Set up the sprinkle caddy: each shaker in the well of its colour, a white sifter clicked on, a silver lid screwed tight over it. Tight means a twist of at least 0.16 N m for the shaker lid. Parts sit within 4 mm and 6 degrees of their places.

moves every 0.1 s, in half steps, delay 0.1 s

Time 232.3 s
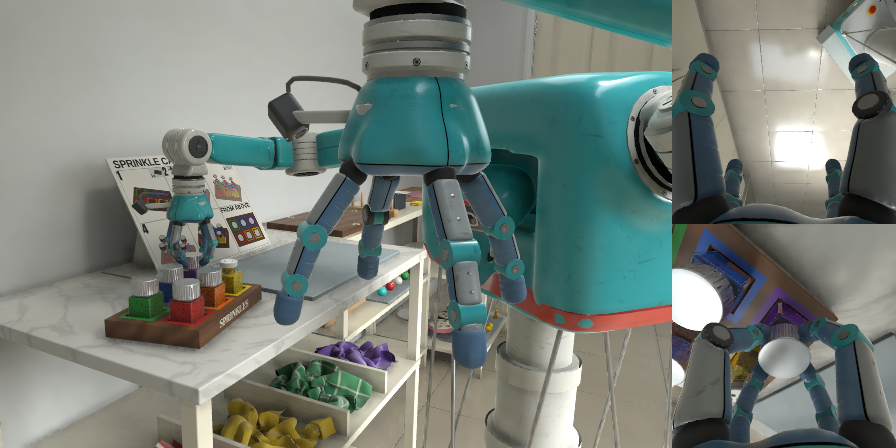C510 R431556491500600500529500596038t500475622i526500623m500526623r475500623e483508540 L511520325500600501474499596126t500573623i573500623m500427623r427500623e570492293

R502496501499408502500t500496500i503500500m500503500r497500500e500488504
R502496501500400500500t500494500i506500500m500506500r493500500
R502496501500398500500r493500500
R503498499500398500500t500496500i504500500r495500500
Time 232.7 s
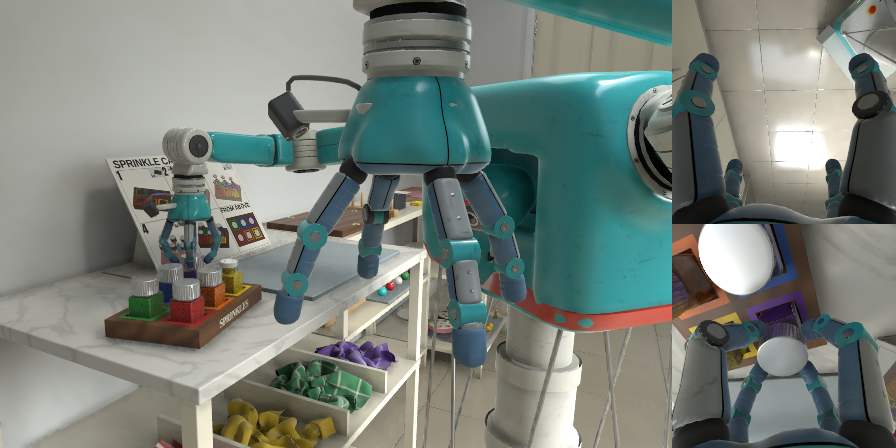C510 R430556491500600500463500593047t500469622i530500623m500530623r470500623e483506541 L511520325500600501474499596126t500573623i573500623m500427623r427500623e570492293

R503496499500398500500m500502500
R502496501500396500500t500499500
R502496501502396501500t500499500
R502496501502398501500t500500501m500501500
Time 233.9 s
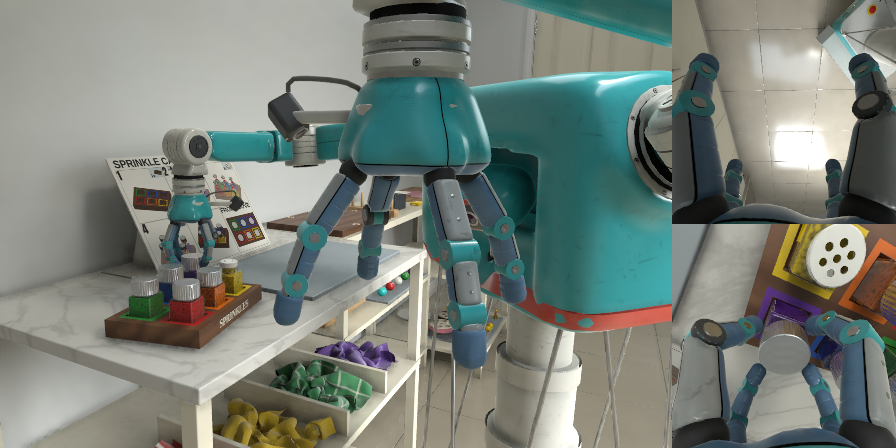C510 R431556491500600500456500410054t500467623i533500623m500534623r466500623e483503541 L511520325500600501474499596126t500573623i573500623m500427623r427500623e570492293

R502496501500396500500
R502496501502398501500e496488498
R502496501502404501500
R502496501500440500500
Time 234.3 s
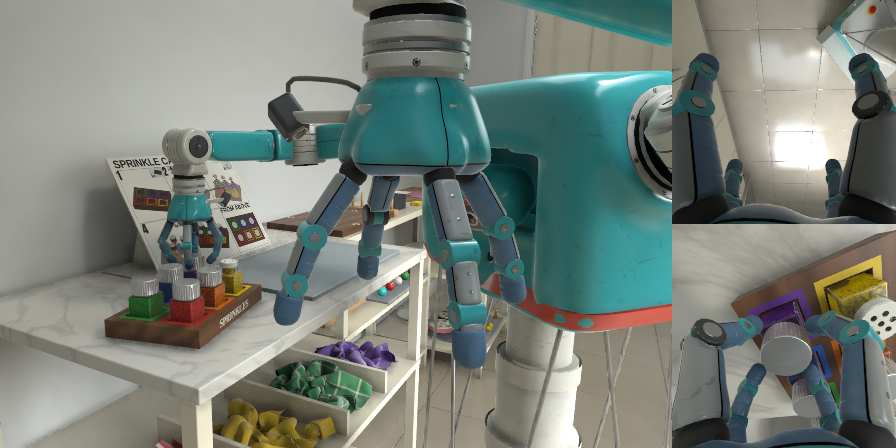C510 R431556491500600500531500405054t500467623i533500623m500534623r466500623e482502541 L511520325500600501474499596126t500573623i573500623m500427623r427500623e570492293

hold
hold
R501496498500500500500
hold
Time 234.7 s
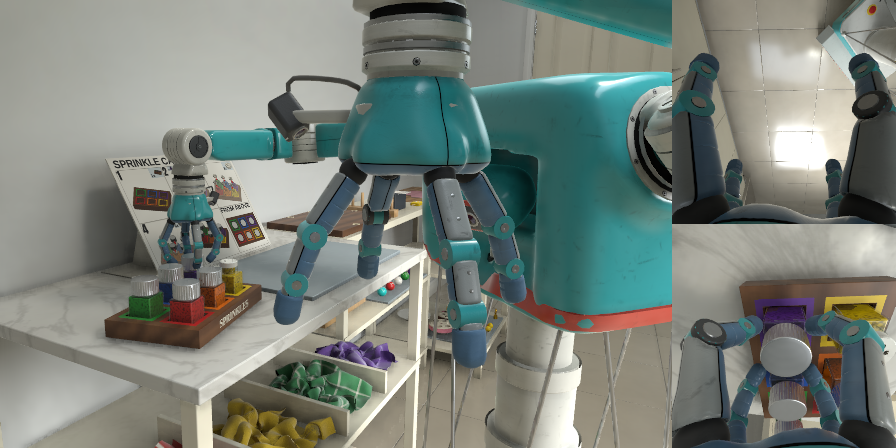C510 R431556491500600500547500412054t500467623i533500623m500534623r466500623e482502541 L511520325500600501474499596126t500573623i573500623m500427623r427500623e570492293

Rt500505500i497500500m500497500r503500500
R502498501i490500500m500490500r511500500
Rt500505499
R502498501500502500500t500505500i496500500m500496500r504500500
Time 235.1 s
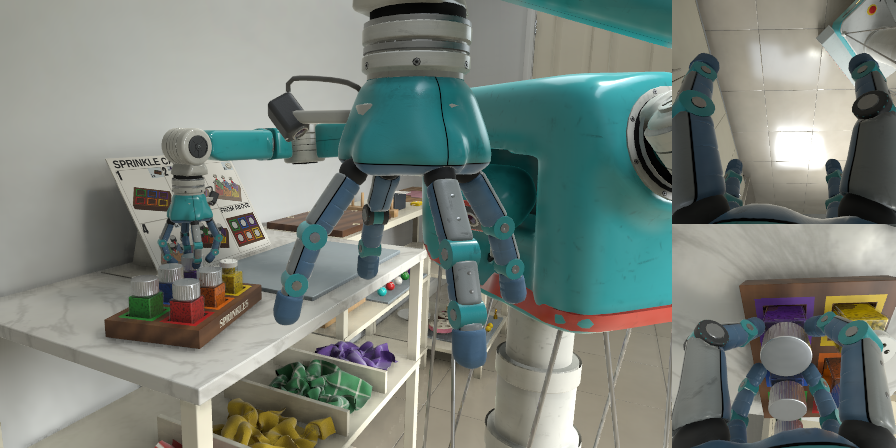C510 R431556491500600500547500412043t500471623i527500623m500527623r473500623e482502541 L511520325500600501474499596126t500573623i573500623m500427623r427500623e570492293

R502496501500508500500t500505500i501500500m500499500r504500500
R502496501500520500500m500501500r499500500
R502496501499536502500t500505497i488500496m500489496r511500496
R502496501499568502500t500514492i474500488m500474488r524500488
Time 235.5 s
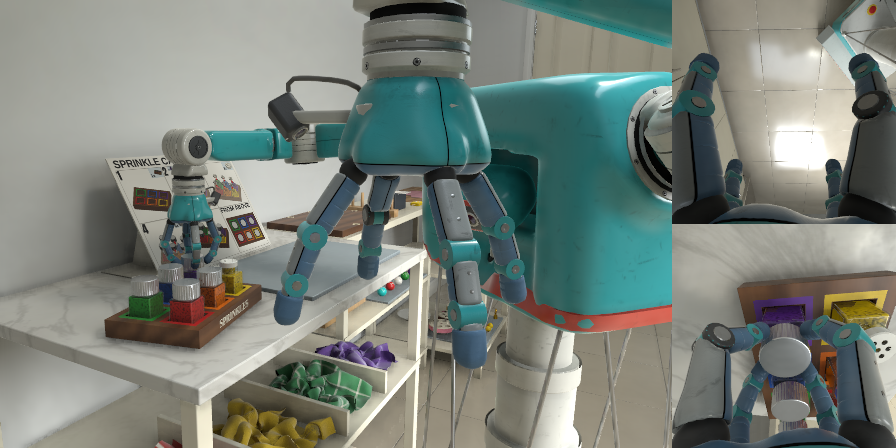C510 R431556491500600500537500407039t500475623i528500623m500528623r474500623e482502542 L511520325500600501474499596126t500573623i573500623m500427623r427500623e570492293

R502496501500596500500t500519490i469500484m500469484r529500484
R500496500500608500500t500515493i475500488m500475488r524500488
R500496500500610500500t500515493i474500487m500475487r524500488
R502496501500612500500e500500500
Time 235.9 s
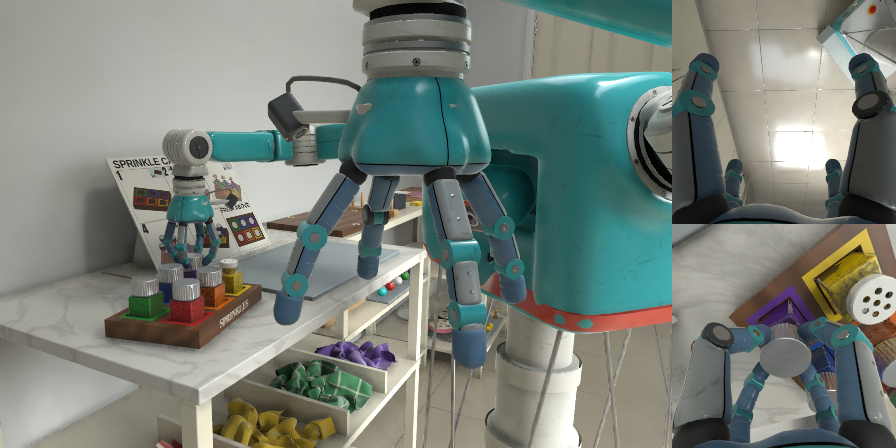C510 R431556491500600500458500409035t500476622i525500622m500525622r477500622e483504541 L511520325500600501474499596126t500573623i573500623m500427623r427500623e570492293

R502496501500610500500
R500496500500610500500
R500496500500612500500
R500496500499610502500
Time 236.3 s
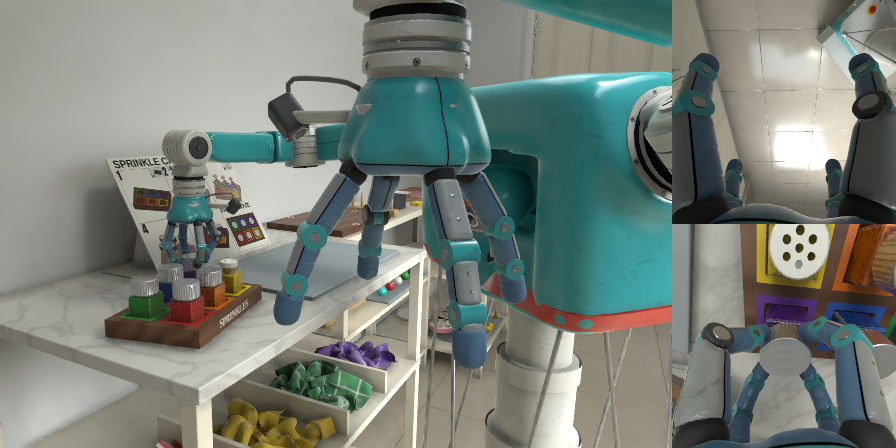C510 R431556491500600500405500469035t500476622i525500622m500525622r477500622e482505541 L511520325500600501474499596126t500573623i573500623m500427623r427500623e570492293

R500496500499610502500
R502496501500612500500e500500500
R502496501500610500500m500474487
R500496500499594502500
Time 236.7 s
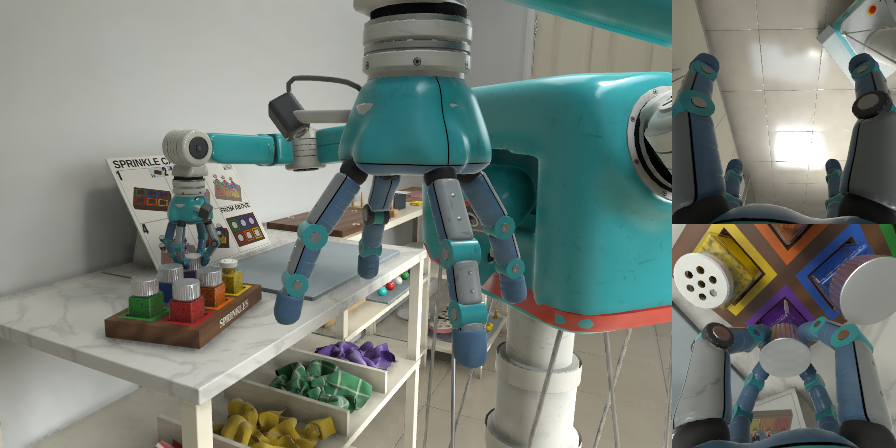C510 R431556491500600500408500540035t500476622i525500622m500525622r477500622e483505541 L511520325500600501474499596126t500573623i573500623m500427623r427500623e570492293

R500496500499578502500
R500496500500556500500r525500488
R500496500500540500500
R502496501500532500500t500516492i472500485m500473485r526500486
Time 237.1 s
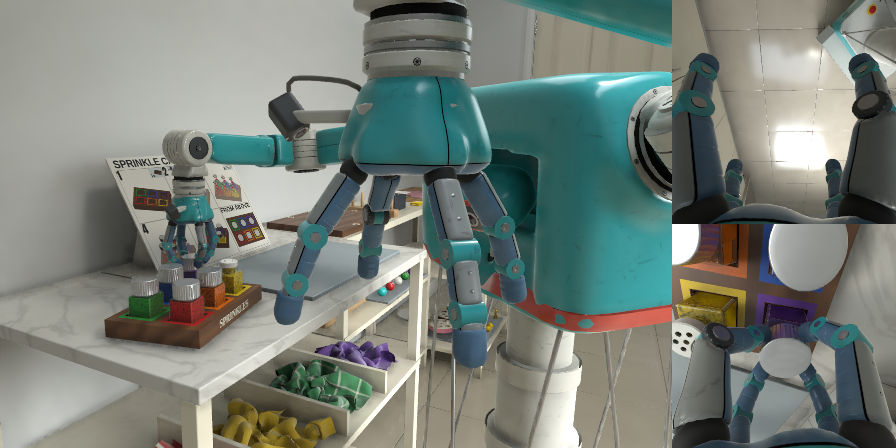C510 R431556491500600500443500582035t500476622i525500622m500525622r477500622e483507541 L511520325500600501474499596126t500573623i573500623m500427623r427500623e570492293

R502496501499532502500t500519491i469500483m500470483r529500484
R500496500501532503500t500521489i466500480m500467480r532500481
R499496502502530501500t500522488i465500478m500465478r534500479
R499496502500524500500r533500479
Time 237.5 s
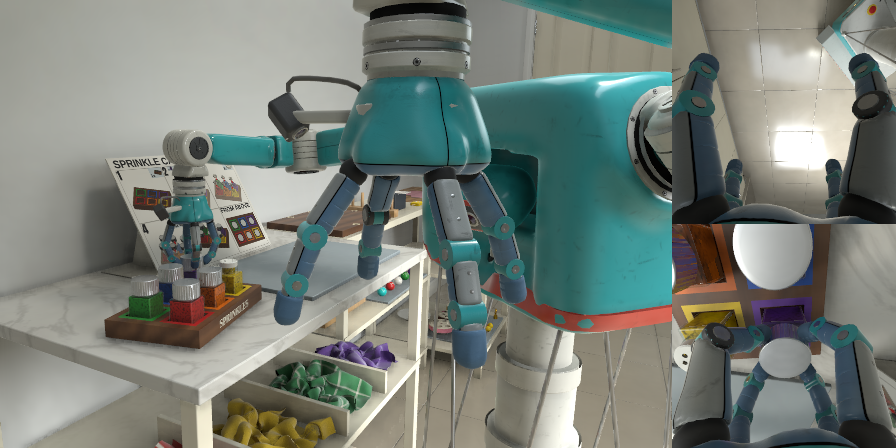C510 R431556491500600500461500592034t500477622i524500622m500524622r477500622e483507541 L511520325500600501474499596126t500573623i573500623m500427623r427500623e570492293

R499496502500516500500i466500479m500466479r533500480
R502498501500494500500
hold
hold
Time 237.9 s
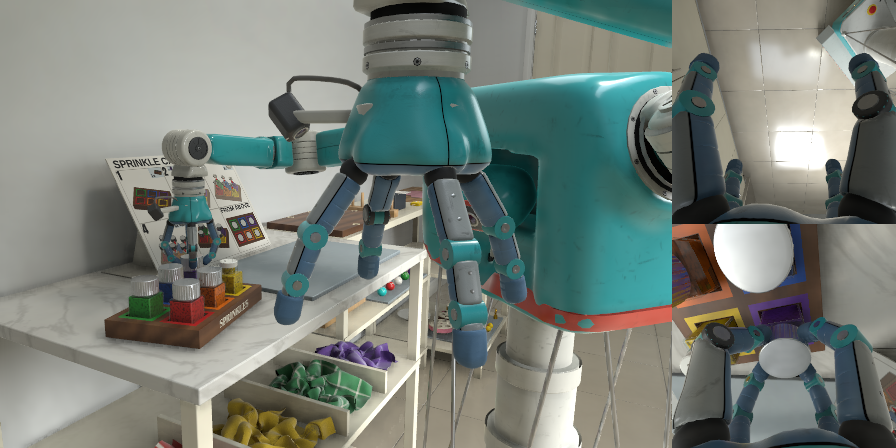C510 R431557491500600500465500594034t500477622i524500622m500524622r477500622e483508541 L511520325500600501474499596126t500573623i573500623m500427623r427500623e570492293

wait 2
R500496500t500513494i478500489m500478489r521500490
R500494500t500502499i496500499m500496499r504500499
R502492501t500499500i501500500m500501500r499500500
R502486501t500498500i502500500m500502500r498500500
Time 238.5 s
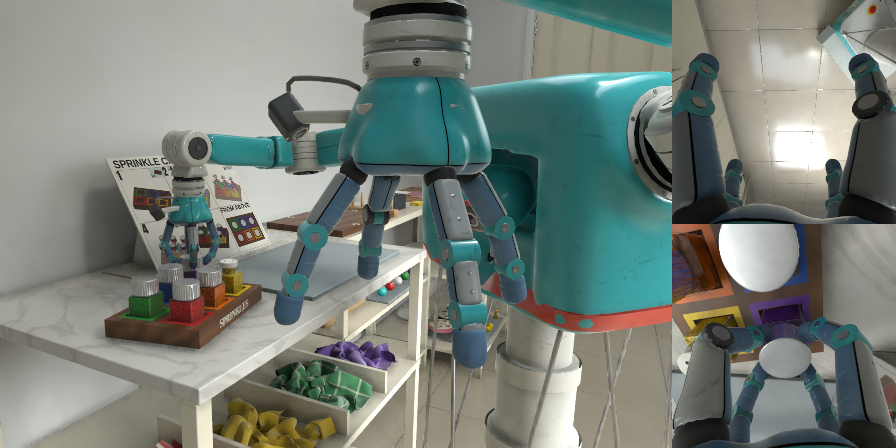C510 R431556491501600500465500594037t500475622i526500623m500526623r475500622e483507541 L511520325500600501474499596126t500573623i573500623m500427623r427500623e570492293

R505468503501492503500t500497500i503500500m500503500r497500500
R512452508501482503500t500494500i506500500m500506500r493500500
R539454529500474500500t500493501i506500500m500506500r493500500
R570468553499468497500
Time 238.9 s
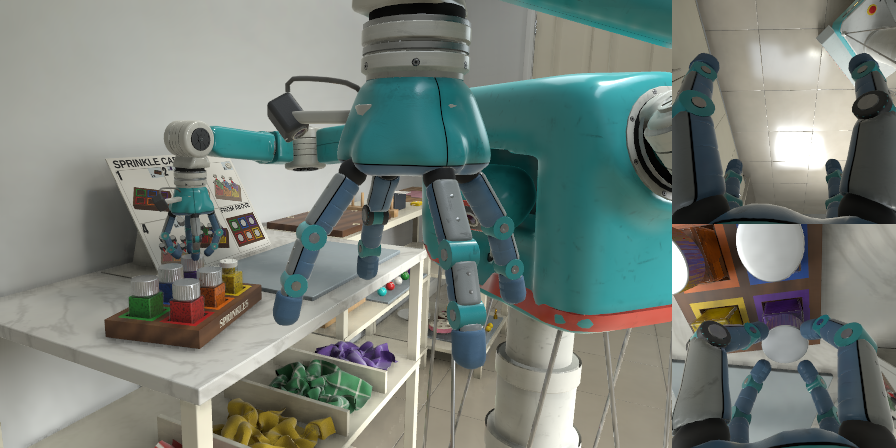C510 R433550492499600500456499590045t500471622i530500623m500530623r471500622e485504545 L511520325500600501474499596126t500573623i573500623m500427623r427500623e570492293

R590482571499464497500
R595490579500464500500
R594496585500466500500
R588498588499466497500
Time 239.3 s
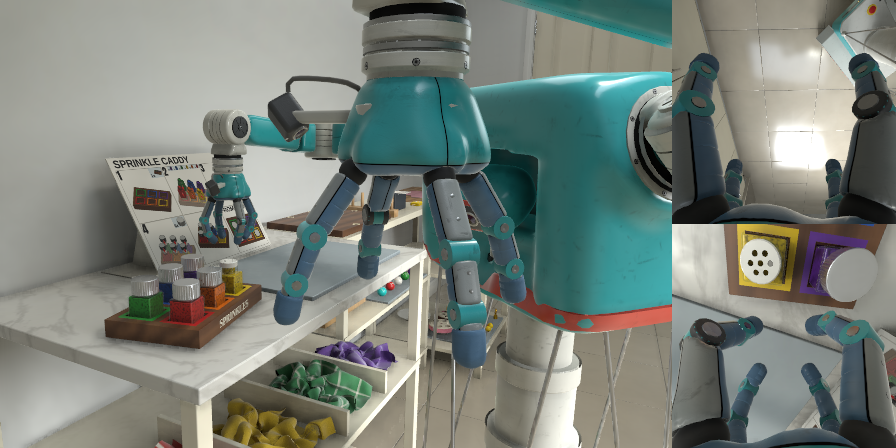C510 R454547509499600500432499574053t500467623i533500623m500533623r467500623e501497564 L511520325500600501474499596126t500573623i573500623m500427623r427500623e570492293

R582496595499466497500
R576496598499466497500
R570498602499466497500t500499500
R561498606500466500500
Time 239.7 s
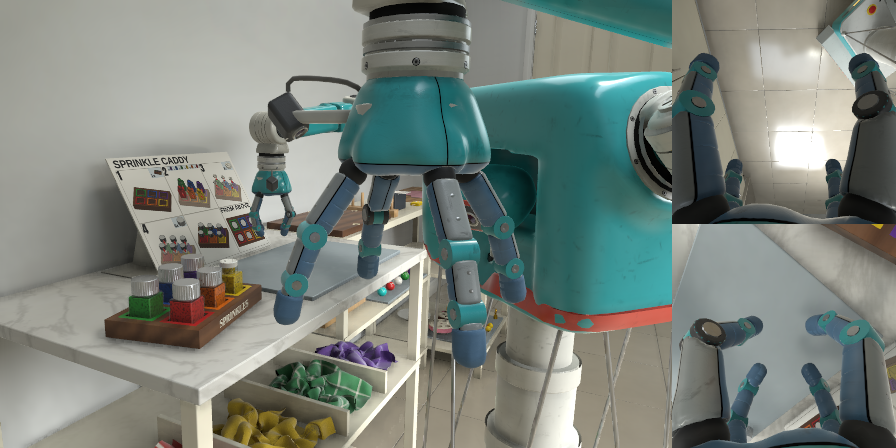C510 R471547530500600500415500553053t500467623i533500623m500533623r467500623e525475575 L511520325500600501474499596126t500573623i573500623m500427623r427500623e570492293

R554496612500464500500e589378479
R547494613498464499500e572416478
R536496616498466499500
R527498621500466500500
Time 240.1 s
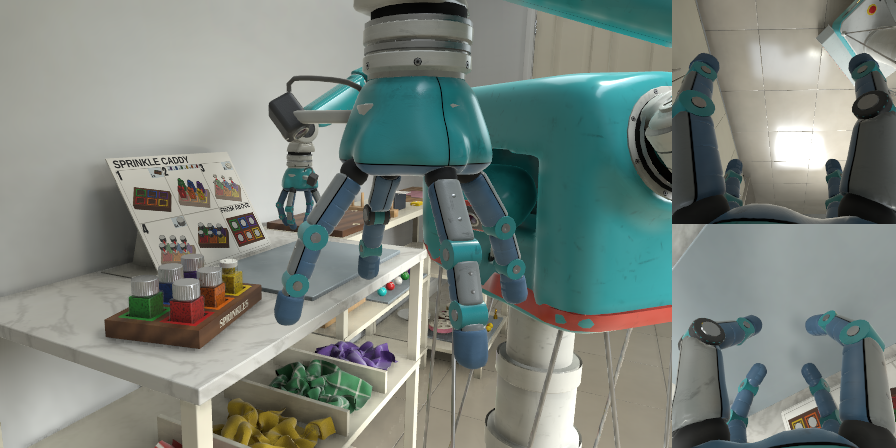C510 R481547551500600500405500533054t500466623i533500623m500533623r467500623e541455570 L511520325500600501474499596126t500573623i573500623m500427623r427500623e570492293

R520498622500464500500
R513496623500464500500
R503498624502464501500
R497498623503462499500
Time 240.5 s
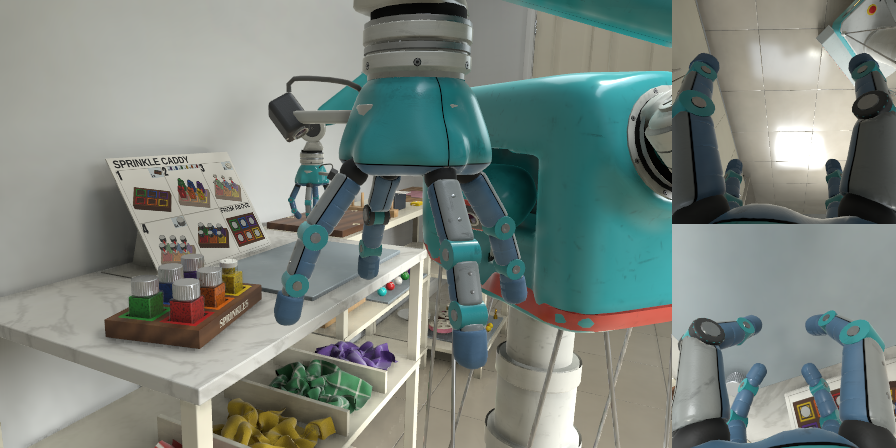C510 R485546582499600500400499504054t500466623i533500623m500533623r467500623e545454571 L511520325500600501474499596126t500573623i573500623m500427623r427500623e570492293

R491502621501462498500
R485506620500464500500
R482512607500466500500
R482520589502466501500
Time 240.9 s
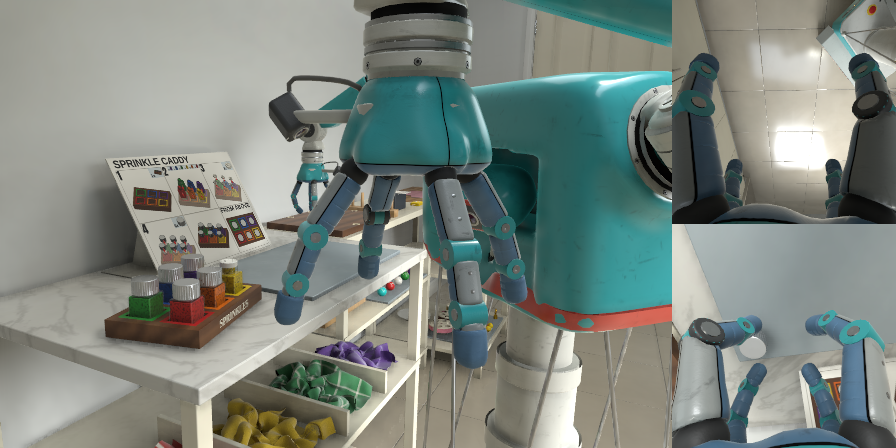C510 R483548607500600499402500478054t500466623i533500623m500533623r467500623e539463575 L511520325500600501474499596126t500573623i573500623m500427623r427500623e570492293

R487528563502470501500
R491528536502476501500
R496516516502486501500
hold
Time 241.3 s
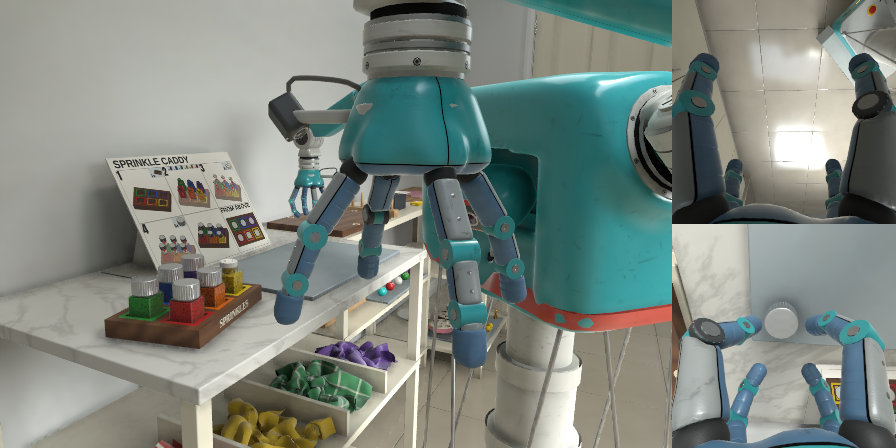C510 R481554616500600500408500461054t500466623i533500623m500533623r467500623e533470576 L511520325500600501474499596126t500573623i573500623m500427623r427500623e570492293

R503498499500500500500
hold
R500502500
R501526498
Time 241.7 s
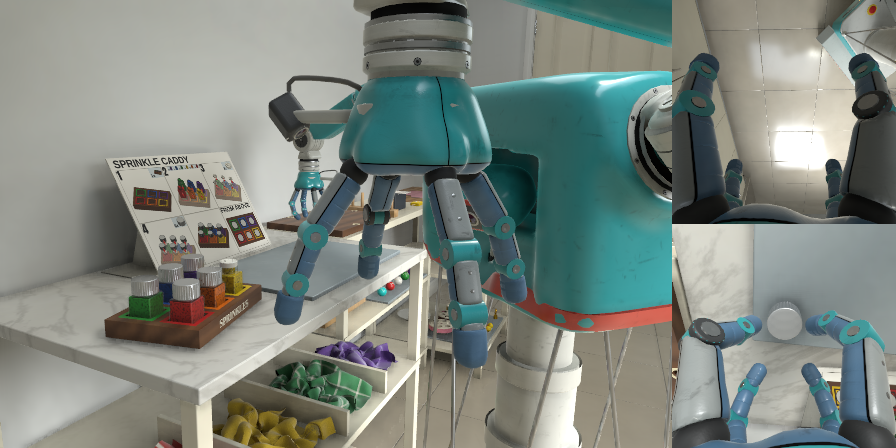C510 R481555616500600500408500461054t500466623i533500623m500533623r467500623e533470576 L511520325500600501474499596126t500573623i573500623m500427623r427500623e570492293

R501550498
R501558498
R500550500
R502534501
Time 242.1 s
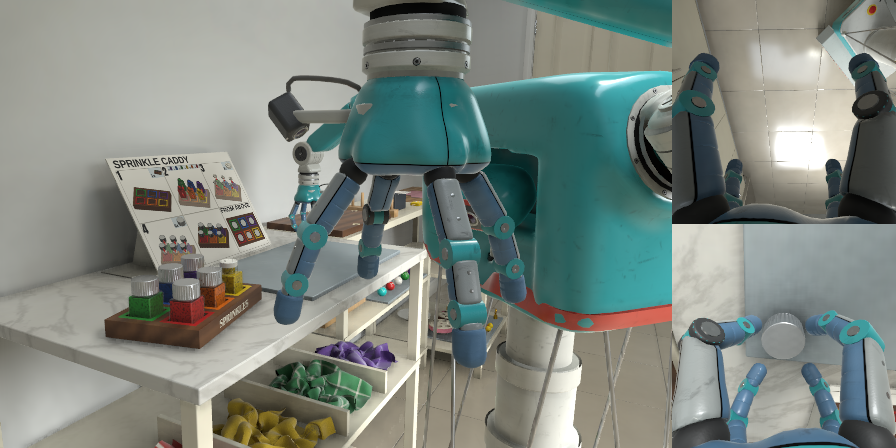C510 R481567616500600500408500461054t500466623i533500623m500533623r467500623e530476577 L511520325500600501474499596126t500573623i573500623m500427623r427500623e570492293

R502518501
R503506499
hold
hold
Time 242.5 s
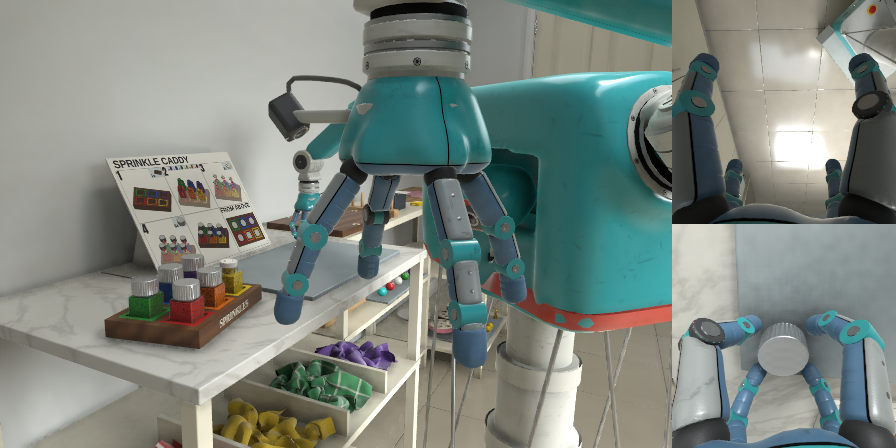C510 R481569616500600500408500461054t500466623i533500623m500533623r467500623e529477577 L511520325500600501474499596126t500573623i573500623m500427623r427500623e570492293

hold
R500496500t500504500i496500500m500496500r503500500
Rt500511500i490500500m500490500r510500500
Rt500506499i490500498m500491498r509500498
Rt500501500i498500500m500498500r501500500
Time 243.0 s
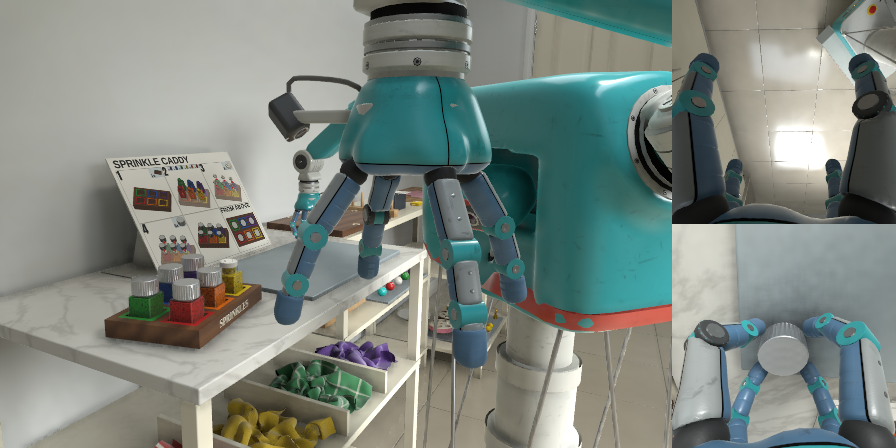C510 R481569616500600500408500461040t500474623i527500623m500527623r473500622e529477577 L511520325500600501474499596126t500573623i573500623m500427623r427500623e570492293

Rt500503500i497500500m500497500r503500500
R500490500498496499500t500510497i488500496m500488496r512500496
R498468499498480499500t500520491i474500487m500474487r526500488
R495442493500460500500t500525486i465500478m500465478r535500479
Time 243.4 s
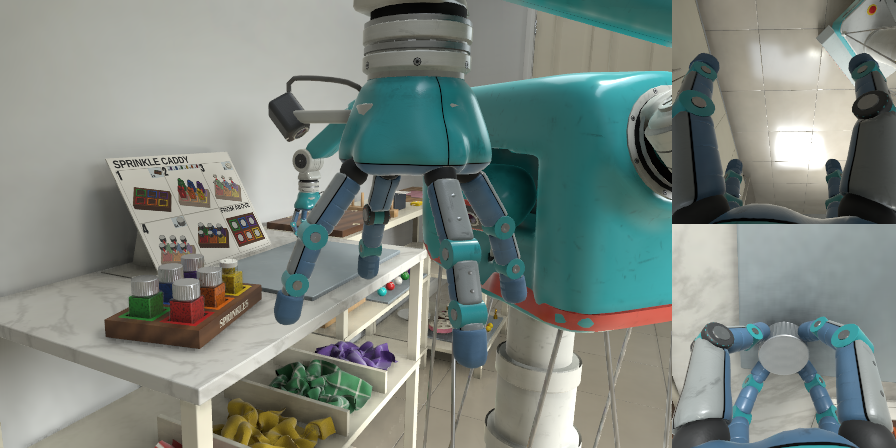C510 R481565616500600500413500451035t500476622i524500622m500524622r476500622e529476577 L511520325500600501474500596126t500573623i573500623m500427623r427500623e570492293

R483420476499440502500r533500480
R468412457499428502500m500467480
R449424432500422500500i467500480
R436448408500422500500
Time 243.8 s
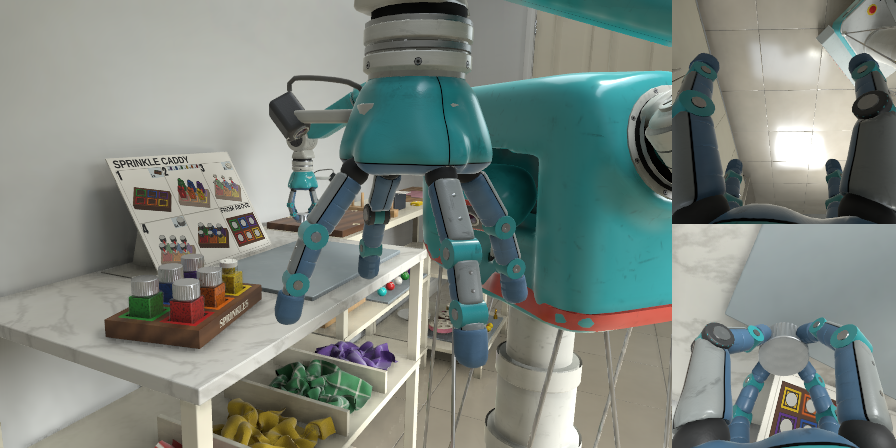C510 R472549604500600500450500413034t500476622i523500622m500524622r476500622e533469576 L511520325500600501474500596126t500573623i573500623m500427623r427500623e570492293

R433472393499422502500 L500498500
R435488387499422502500
R442494384498422499500
R447496378498422499500
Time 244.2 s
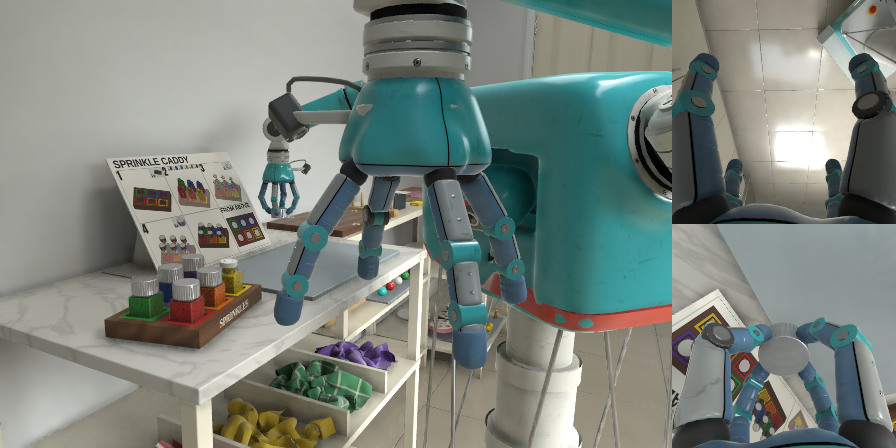C510 R459547583500600500500500400034t500476622i523500622m500524622r476500622e528472576 L511520325500600501474500596126t500573623i573500623m500427623r427500623e570492293

R452496376499422502500
R460496375499422502500
R468496372497422501500
R475496371499422502500e448526479
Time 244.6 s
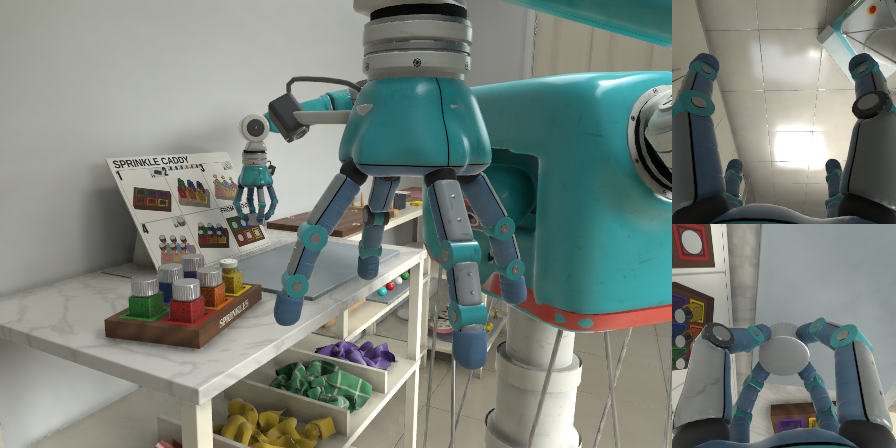C510 R449547555500600500556500417034t500476622i523500622m500524622r476500622e518479573 L511520325500600501474499596126t500573623i573500623m500427623r427500623e570492293

R482496370499422502500
R486496370500422500500
R494496369500422500500
R500496370497422501500
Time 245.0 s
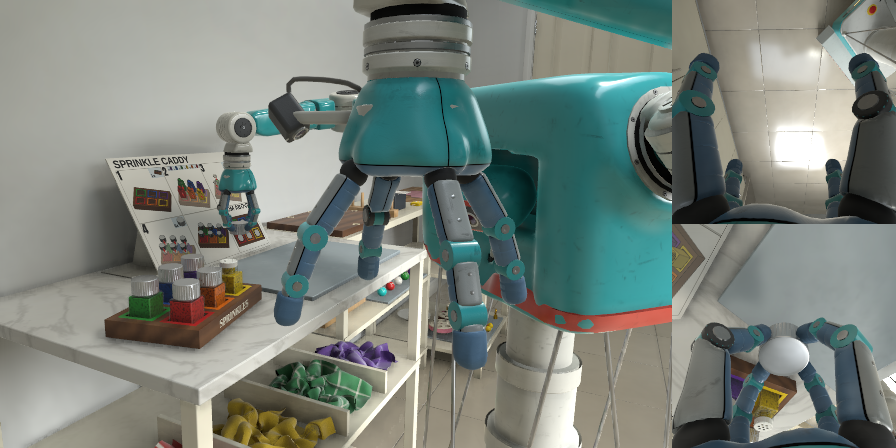C510 R445547527500600500593500463034t500476622i523500622m500524622r476500622e504485567 L511520325500600501474499596126t500573623i573500623m500427623r427500623e570492293

R509496370497422501500
R514496373500424500500e443522445
R518494384500422500500e444516441
R519496400500424500500e455514446
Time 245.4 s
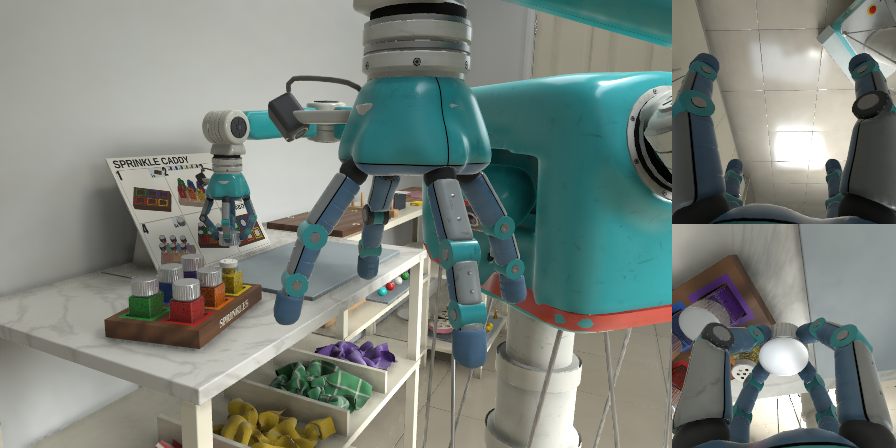C510 R447547499500600500598500521034t500476622i523500622m500524622r476500622e492491555 L511520325500600501474499596126t500573623i573500623m500427623r427500623e570492293

R518496424499436502500
R513496446497452501500
R507496472498472499500
R502496492
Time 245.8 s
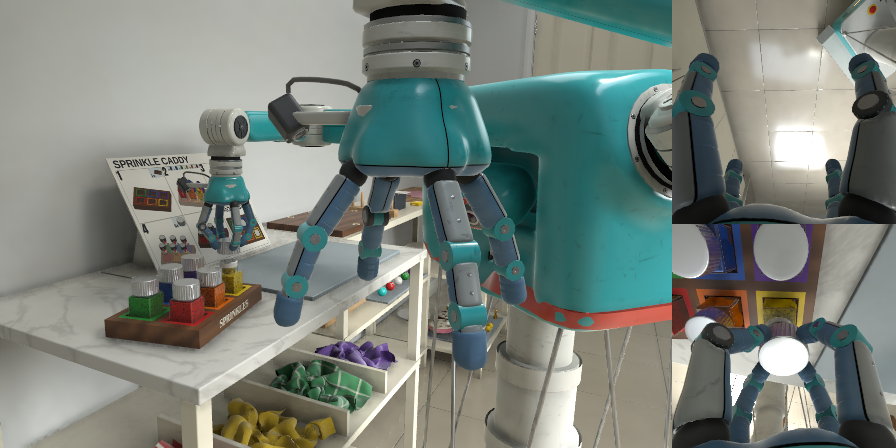C510 R449547486500600500583500556034t500476622i523500622m500524622r476500622e486493548 L511520325500600501474499596126t500573623i573500623m500427623r427500623e570492293

hold
hold
hold
R502504501
R502512501502500501500
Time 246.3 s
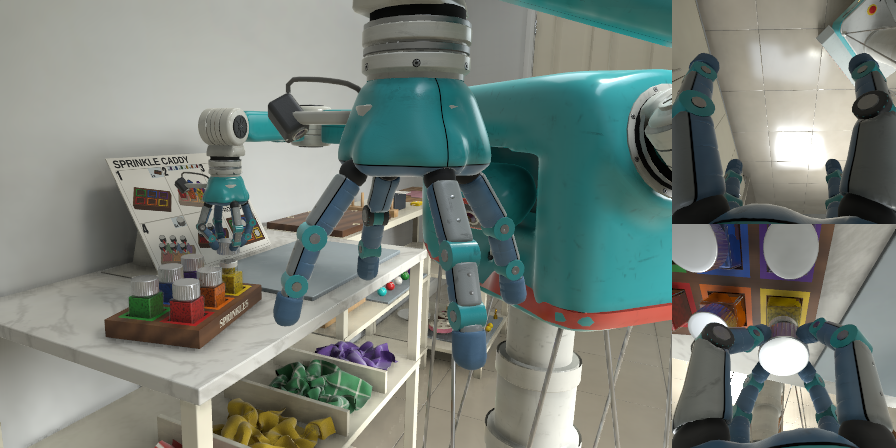C510 R449547486500600499583500556034t500476622i523500622m500524622r476500622e486493548 L511520325500600501474499596126t500573623i573500623m500427623r427500623e570492293

R502516501
R501518498
R500518500
R502514501
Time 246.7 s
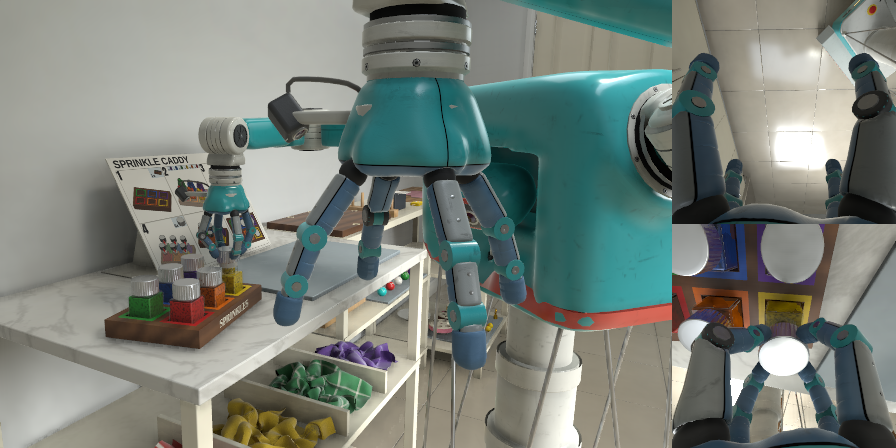C510 R449552486500600500583500556034t500476622i523500622m500524622r476500622e486495548 L511520325500600501474499596126t500573623i573500623m500427623r427500623e570492293

R502510501
R502508501500502500500
R502504501500516500500
R502500501500536500500
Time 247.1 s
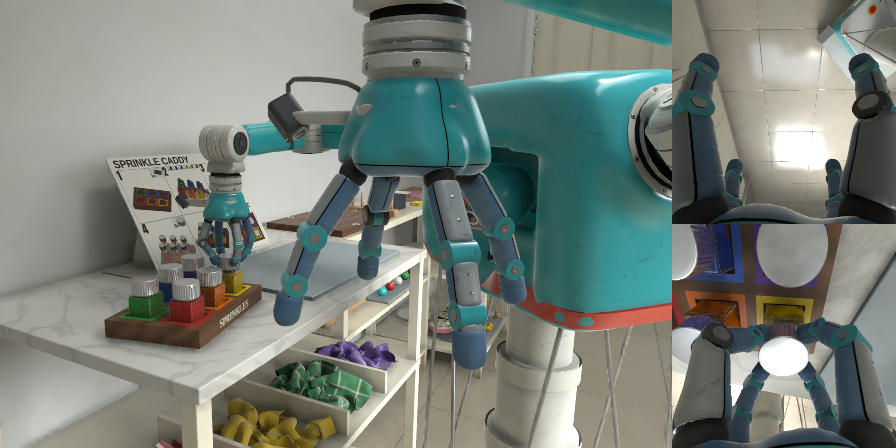C510 R449554486500600500585500552034t500476622i523500622m500524622r476500622e486496548 L511520325500600501474499596126t500573623i573500623m500427623r427500623e570492293

R502496501499568502500t500523488i468501480r533501480
R502496501500596500500
R502498501500608500500e497496496
R500498500500610500500
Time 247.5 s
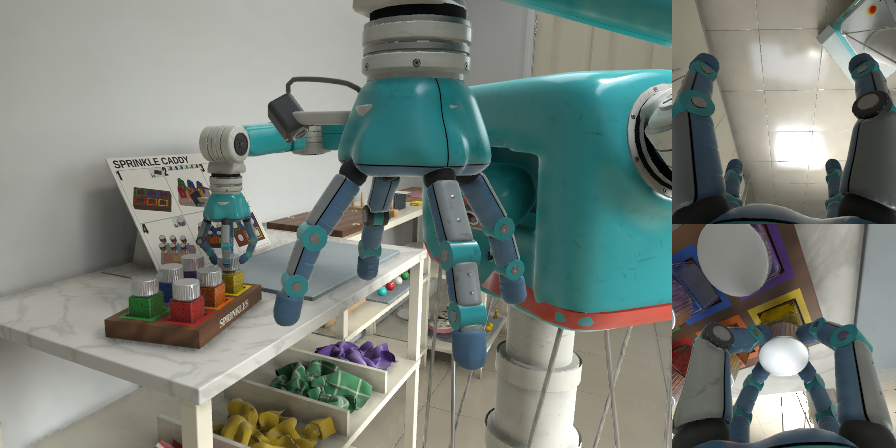C510 R449554486500600500598500480034t500476622i523500622m500524622r476500622e486496548 L511520325500600501474499596126t500573623i573500623m500427623r427500623e570492293

R500496500500610500500
R500496500500610500500
R502498501500612500500
R502498501500610500500
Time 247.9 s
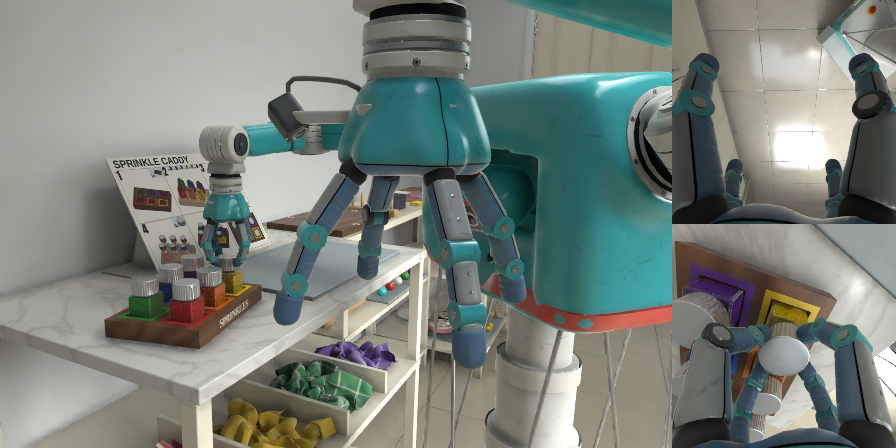C510 R449555486500600500552500415034t500476622i523500622m500524622r476500622e486497548 L511520325500600501474499596126t500573623i573500623m500427623r427500623e570492293

R500498500502610501500
R500496500502612501500e497496496
R500496500500612500500
R500498500499612502500
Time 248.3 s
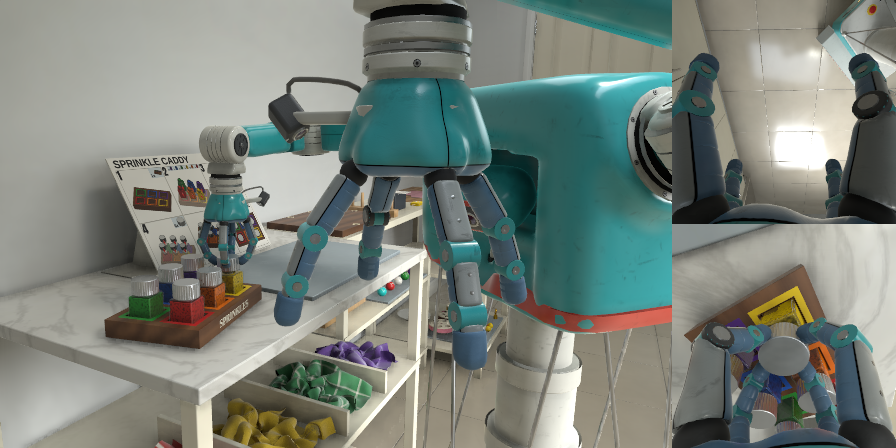C510 R449555486500600501482501402034t500476622i524500622m500524622r476500622e486497547 L511520325500600501474499596126t500573623i573500623m500427623r427500623e570492293

R502498501499610502500i467501480r533501479
R502498501500610500500
R499496502500610500500e500498500
R499496502499610502500
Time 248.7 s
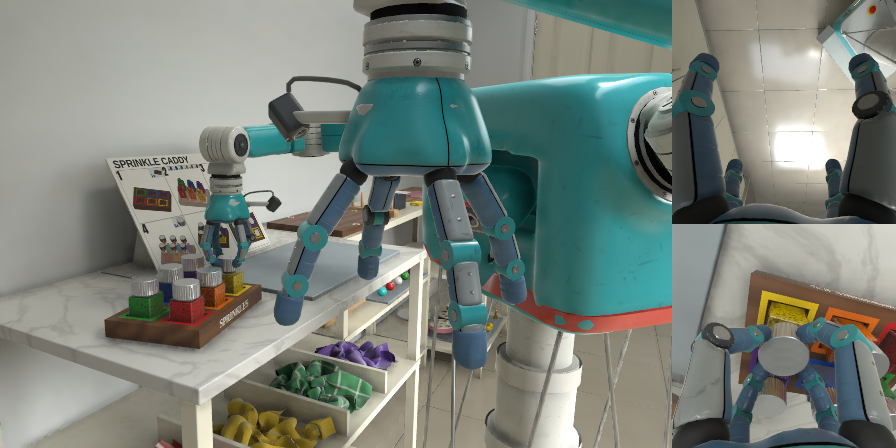C510 R449555486501600500416501446034t500476622i523500622m500524622r476500622e486498548 L511520325500600501474499596126t500573623i573500623m500427623r427500623e570492293

R499496502499612502500
R500498500500612500500
R500498500502610501500
R502496501502610501500i468501480r533501479e500498500
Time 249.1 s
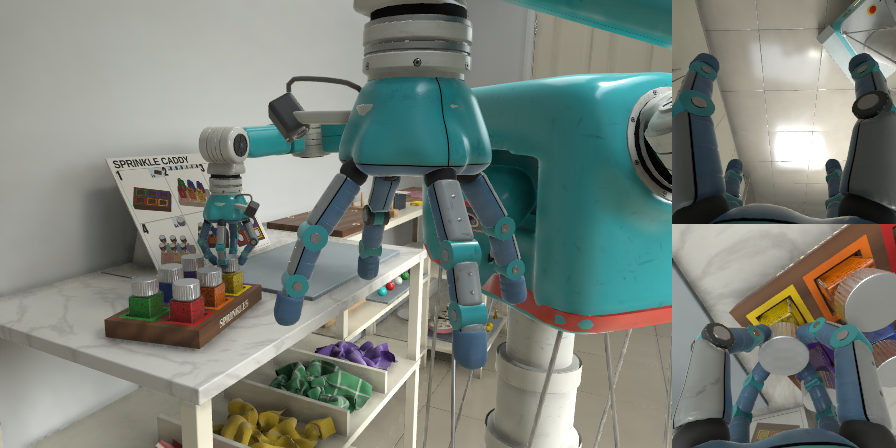C510 R449555486500600500404500526034t500476622i523500622m500524622r476500622e486499548 L511520325500600501474499596126t500573623i573500623m500427623r427500623e570492293

R502496501499612502500i468501480r533501479
R499496502499612502500i468501480r533501479
R501496503502612501500i468501480r533501479
R502498501502608501500i468501480r533501479
